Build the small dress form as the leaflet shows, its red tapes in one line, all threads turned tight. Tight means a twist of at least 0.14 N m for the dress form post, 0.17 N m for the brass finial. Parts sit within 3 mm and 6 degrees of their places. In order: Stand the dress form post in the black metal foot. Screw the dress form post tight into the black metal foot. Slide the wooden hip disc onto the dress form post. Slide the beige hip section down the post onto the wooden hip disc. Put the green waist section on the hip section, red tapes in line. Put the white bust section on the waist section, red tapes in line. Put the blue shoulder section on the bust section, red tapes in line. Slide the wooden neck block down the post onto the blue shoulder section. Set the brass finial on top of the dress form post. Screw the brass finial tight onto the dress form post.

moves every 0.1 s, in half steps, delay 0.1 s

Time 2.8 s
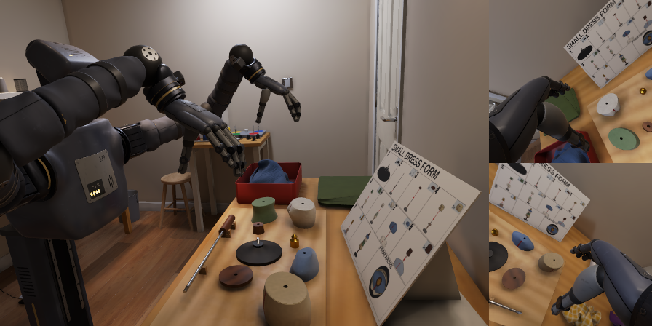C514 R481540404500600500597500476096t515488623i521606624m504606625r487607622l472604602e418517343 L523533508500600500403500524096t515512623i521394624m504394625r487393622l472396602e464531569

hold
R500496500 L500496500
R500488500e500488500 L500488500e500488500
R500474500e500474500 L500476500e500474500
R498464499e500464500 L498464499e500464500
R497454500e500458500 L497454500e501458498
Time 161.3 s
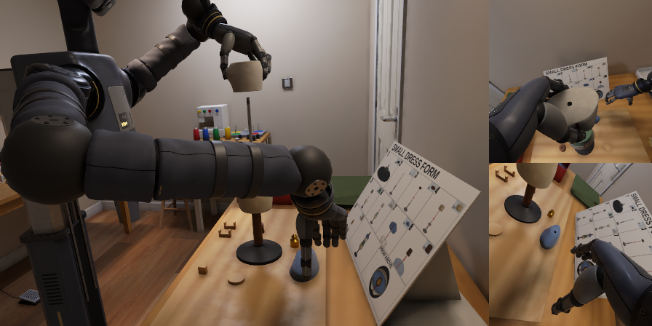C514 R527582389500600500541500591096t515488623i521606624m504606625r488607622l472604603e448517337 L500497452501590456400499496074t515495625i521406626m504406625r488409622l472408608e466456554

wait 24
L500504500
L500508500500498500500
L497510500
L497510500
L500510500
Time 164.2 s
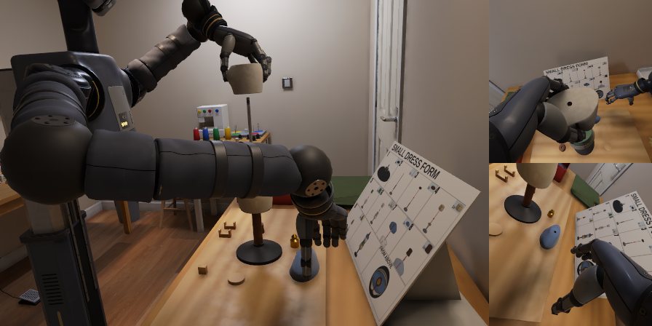C514 R527582389500600500541500591096t515488623i521606624m504606625r488607622l472604603e448517337 L500499452501590456400499496074t515495625i521406626m504406625r488409622l472408608e466456553

L500510500
L499510502
L499510502
L500508500
hold
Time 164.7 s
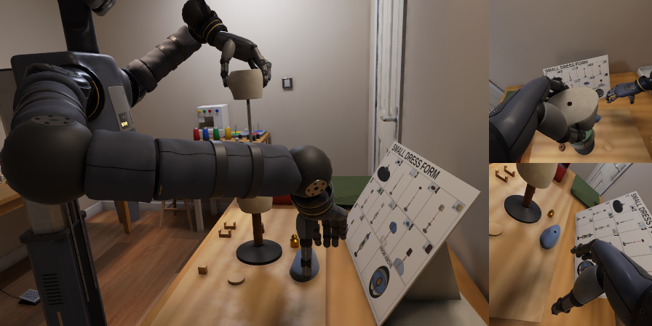C514 R527582389500600500541500591096t515488623i521606624m504606625r488607622l472604603e448517337 L500502452501590456400499496074t515495625i521406626m504406625r488409622l472408608e467458553

hold
hold
hold
L499526502
L499554502
L500574500e516522495
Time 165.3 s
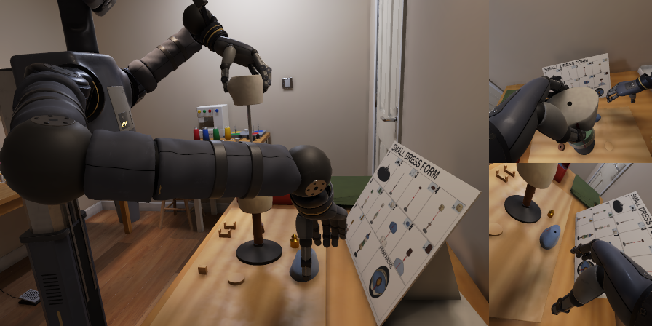C514 R526582389500600500541500591096t515488623i521606624m504606625r488607622l472604603e448517337 L500506452501590456400499496074t515495625i521406626m504406625r488409622l472408608e468459553

L500586500
L500590500
L500586500t501480499m501508500r499502500
L499572502e520534490
L499558502e516526489
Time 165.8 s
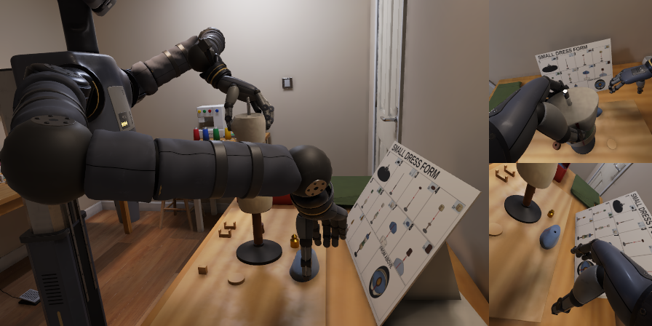C514 R527582389500600500541500591096t515488623i521606624m504606625r488607622l472604603e448517337 L500531452501590456400499496074t515495625i521406626m504406625r487409622l472408608e475470551

L500542500
L500530500
L499514502
hold
L500502500
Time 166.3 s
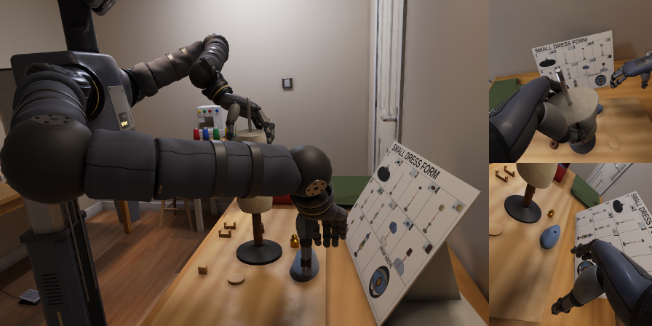C514 R527582389500600500541500591096t515488623i521606624m504606625r488607622l472604603e448517337 L500538452502590456400500496074t515495625i521406626m504406625r487410622l472408608e477474550

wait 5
Rt500498500i500502499m500501500
Rt500492497i500509496m500505498r500503498 Lt499480499r501502500
Rt498485492i500517490m500513493r500508495l499506496
Rt500481488i500522485m500518488r500517489l499513490
Rt503484487m500517487r500518487l499516487
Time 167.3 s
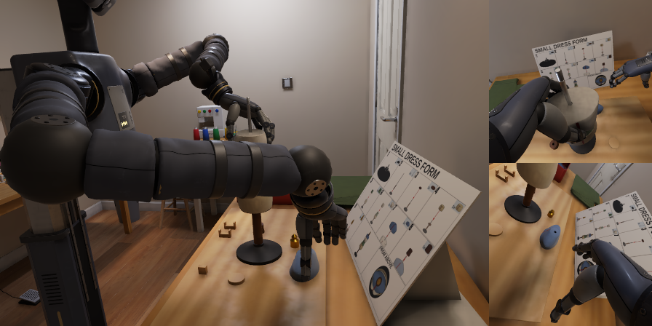C514 R526582389500600500541500591096t514476618i521617619m504615621r488612619l472606601e448517337 L500538452502590456400500496074t516495625i521406626m504406625r487410622l472408608e477474550

Rt503490491i500510491m500512490r500512491l498516485
Rt500496495i500504495r500508493
Rt498499498l499506493
Rt499500500i500498501m500499501r500501499l500501499 Lt499481499m500508500
R500508523t500507506i500494505m500494504r500495504l502495505 Lt499491500i500504500m500504500r500501500
